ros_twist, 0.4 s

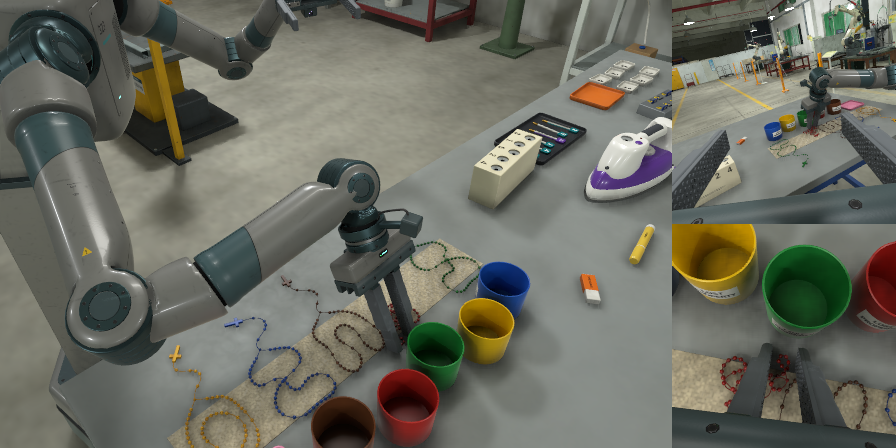R 582 -575 16, 27 -34 -90, -79 -62 0, 27. L 559 59 304, 17 -98 -7, -98 -17 -7, 128. Camera 407 -1071 660, 11 77 -63, 99 -15 -1

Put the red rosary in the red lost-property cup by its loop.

right_twist: {linear: {x: 0.000, y: -0.002, z: -0.001}, angular: {x: 0.00, y: 0.00, z: 0.00}}
right_gripper: {position: 0.028}
left_twist: {linear: {x: 0.001, y: -0.001, z: -0.001}, angular: {x: 0.00, y: 0.00, z: 0.00}}
left_gripper: {position: 0.128}
